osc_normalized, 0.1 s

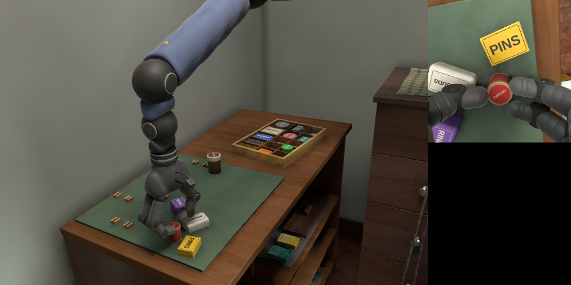R 724 239 47, 0 -1 -100, 41 91 -1, 21, tips 0 -24 158, 15 20 160, -15 20 160. Camera 321 902 597, 36 -84 -40, -93 -36 -7

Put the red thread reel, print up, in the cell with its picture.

[0.002, -0.006, 0.038, 0.000, 0.000, 0.000, 0.91, 0.000, 0.000, 0.000, 0.000, 0.000, 0.000, 0.000, 0.000, 0.000]
